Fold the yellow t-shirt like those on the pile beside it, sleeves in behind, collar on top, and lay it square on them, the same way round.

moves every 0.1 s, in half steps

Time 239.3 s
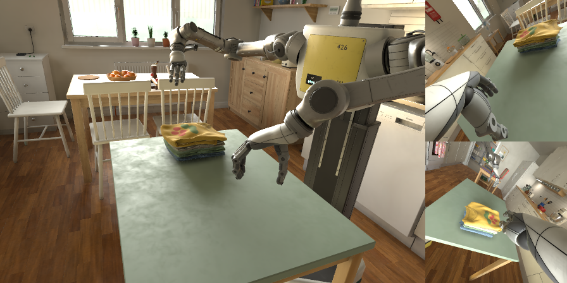C524 R467570565500600491506491401036t530605601i529655604m505659618r481656605e534537641 L533585395500600501595500468078t511496634i525402636m507402635r488401631e637505366

R499486528500506500500
R499488522500504500500
R501492515500504500500
R503494508e503494503
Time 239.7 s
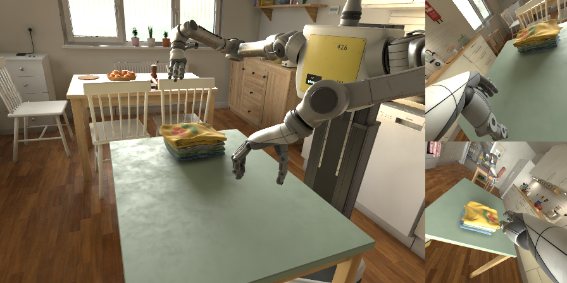C524 R466568570500599490502490401038t530605601i529655604m505662615r481656605e536538642 L533586395500600501595500468078t511496634i525402636m507402635r488401631e637505366

R503496503e501492502
R503496501
hold
hold
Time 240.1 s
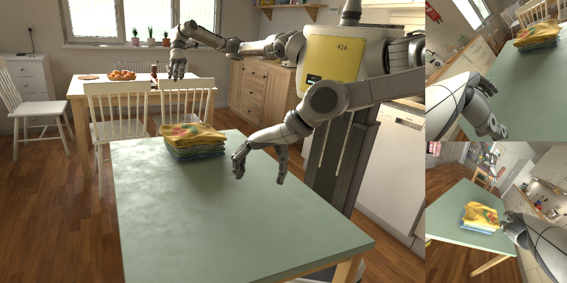C524 R466568570500600490502490401038t530605601i529655604m505662615r481656605e536537643 L533585395500600501595500468078t511496634i525402636m507402635r488401631e637505366

hold
hold
hold
hold
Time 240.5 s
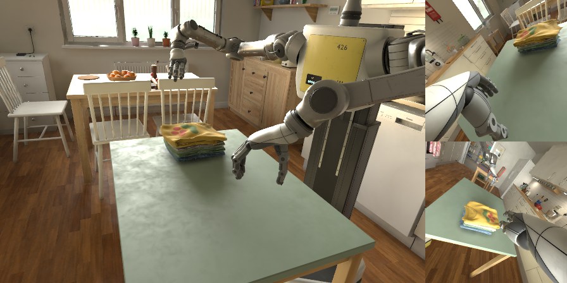C524 R466568570500600490502490401038t530605601i529655604m505662615r481656605e536537643 L533585395500600501595500468078t511496634i525402636m507402635r488401631e637505366

hold
hold
hold
hold
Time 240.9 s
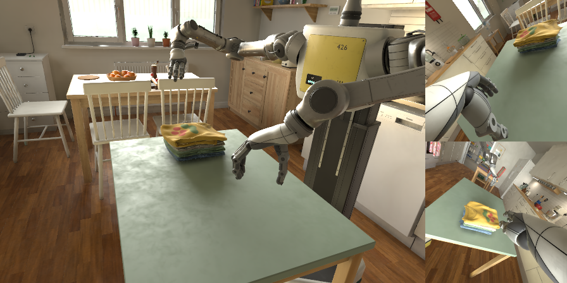C524 R466568570500600490502490401038t530605601i529655604m505662615r481656605e536537643 L533585395500600501595500468078t511496634i525402636m507402635r488401631e637505366

done
